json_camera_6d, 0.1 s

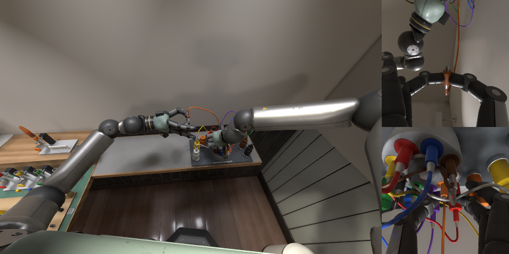R 141 73 718, -8 20 98, -99 11 -11, 23, tips 0 -18 146, 23 41 147, 0 22 146, -23 40 147. L -5 -39 545, 99 -14 8, -16 -74 65, 4, tips 0 14 128, 23 -88 141, 0 -8 129, -23 -78 145. Base. Camera 1513, 0 -69 -72
{"right": {"position": [0.141, 0.073, 0.718], "rotation": [0.131, 0.973, -0.189, -0.988, 0.112, -0.108], "gripper": 0.023, "thumb": [0.000, -0.018, 0.146], "index": [0.023, 0.041, 0.147], "middle": [0.000, 0.022, 0.146], "ring": [-0.023, 0.040, 0.147]}, "left": {"position": [-0.005, -0.039, 0.545], "rotation": [0.034, 0.658, 0.752, -0.157, -0.740, 0.654], "gripper": 0.004, "thumb": [0.000, 0.014, 0.128], "index": [0.023, -0.088, 0.141], "middle": [0.000, -0.008, 0.129], "ring": [-0.023, -0.078, 0.145]}, "base": [0.000, 0.000, 0.000]}

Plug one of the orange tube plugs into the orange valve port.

{"right": {"position": [0.142, 0.074, 0.720], "rotation": [0.131, 0.973, -0.190, -0.988, 0.112, -0.109], "gripper": 0.028, "thumb": [0.000, -0.024, 0.145], "index": [0.023, 0.041, 0.147], "middle": [0.000, 0.023, 0.146], "ring": [-0.023, 0.041, 0.147]}, "left": {"position": [-0.005, -0.039, 0.546], "rotation": [0.033, 0.658, 0.752, -0.157, -0.740, 0.654], "gripper": 0.000, "thumb": [0.000, -0.001, 0.119], "index": [0.023, -0.089, 0.140], "middle": [0.000, 0.018, 0.105], "ring": [-0.023, -0.078, 0.145]}, "base": [0.000, 0.000, 0.000]}
